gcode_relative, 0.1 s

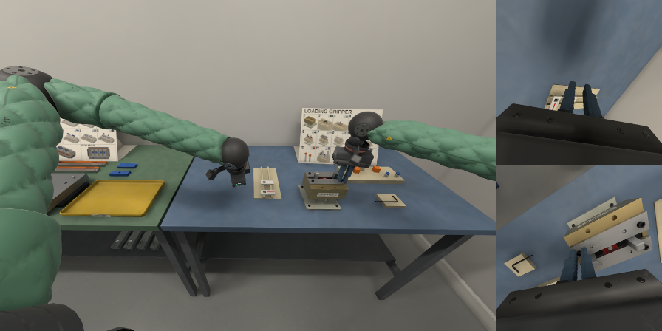R 702 -220 130, 0 0 -100, 3 100 0, 9. L 627 173 114, 49 11 -87, 79 38 49, 15. Base. Camera 148 19 538, 79 19 -58, 23 -97 0

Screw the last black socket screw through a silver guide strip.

T1 G91 G1 X0.1 Y-0.2 Z-0.3 A-0.2 B-0.1 C-11.3 S0.3
